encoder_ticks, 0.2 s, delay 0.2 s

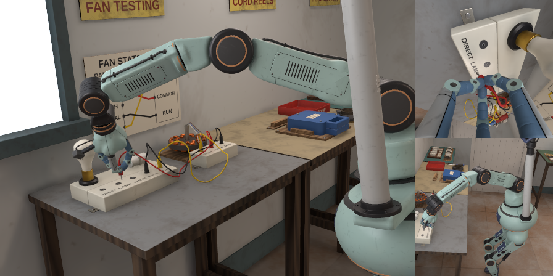R joints -39 56 49 -33 74 93, 572 328 102, 25 -37 -90, 67 -60 43, 1, tips 0 -6 142, 9 2 143, -10 2 143. Torso joints 259. Base. Camera -407 1021 517, 65 -71 -28, -74 -67 -5
1609,2684,2606,1669,2885,3102,1,0,-6,142,9,2,143,-10,2,143,259,0,0,2048

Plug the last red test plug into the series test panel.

1573,2674,2715,1438,2809,3271,3,0,3,137,-11,-5,129,11,-6,129,259,0,0,2048
